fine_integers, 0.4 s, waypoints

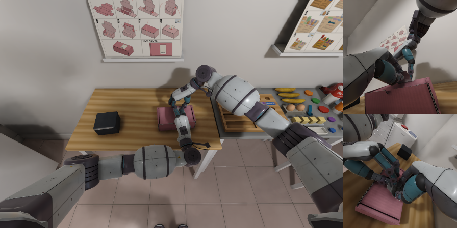R 666 -45 94, 0 5 -100, -9 99 5, 14, tips 22 41 153, 30 75 155, 6 76 154. L 617 -49 105, 92 11 -39, -34 -31 -89, 0, tips 22 -54 152, 30 -69 154, 6 -69 152. Base. Head 0 52. Camera 132 0 719, 62 0 -79, 0 -100 0
66613,-4490,9395,-1440,31328,802,1425,2209,4098,15255,2968,7547,15459,561,7579,15438,61714,-4884,10520,-17844,11916,-10820,0,2183,-5389,15215,3017,-6932,15416,560,-6853,15244,0,0,0,5,9074

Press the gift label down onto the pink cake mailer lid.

66578,-4462,8917,-1372,31348,943,1608,2100,3922,15296,2973,7546,15499,561,7524,15434,61801,-4858,10648,-17839,11913,-10828,0,2183,-5289,15215,3017,-7031,15416,558,-7067,15270,4,9,0,-16,9075
